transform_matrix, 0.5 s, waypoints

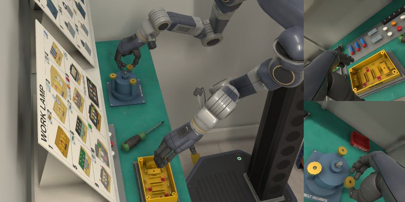R 452 -261 880, -1 0 -100, 97 -26 -1, 24, tips 9 28 122, 23 72 126, 6 62 124, -10 42 56, -22 42 51. L 425 247 940, 0 0 -100, -100 0 0, 96, tips 15 12 123, 21 -106 124, 4 -106 125, -13 -107 122, -28 -104 102. Base. Camera 793 1168 2146, -21 -68 -70, -96 27 3
right matrix: 0.257 0.966 -0.006 0.452 0.966 -0.257 0.002 -0.261 0.001 -0.006 -1.000 0.880; gripper: 0.024; thumb: 0.009 0.028 0.122; index: 0.023 0.072 0.126; middle: 0.006 0.062 0.124; ring: -0.010 0.042 0.056; little: -0.022 0.042 0.051
left matrix: 0.000 -1.000 0.000 0.425 -1.000 0.000 -0.001 0.247 0.001 0.000 -1.000 0.940; gripper: 0.096; thumb: 0.015 0.012 0.123; index: 0.021 -0.106 0.124; middle: 0.004 -0.106 0.125; ring: -0.013 -0.107 0.122; little: -0.028 -0.104 0.102
base: 0.000 0.000 0.000

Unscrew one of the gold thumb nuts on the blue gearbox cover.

right matrix: 0.808 0.589 -0.003 0.453 0.589 -0.808 -0.001 -0.258 -0.003 -0.001 -1.000 0.880; gripper: 0.011; thumb: 0.018 0.036 0.122; index: 0.023 0.070 0.126; middle: 0.006 0.061 0.123; ring: -0.010 0.043 0.056; little: -0.021 0.041 0.052
left matrix: 0.000 -1.000 -0.001 0.426 -1.000 0.000 -0.002 0.248 0.002 0.001 -1.000 0.939
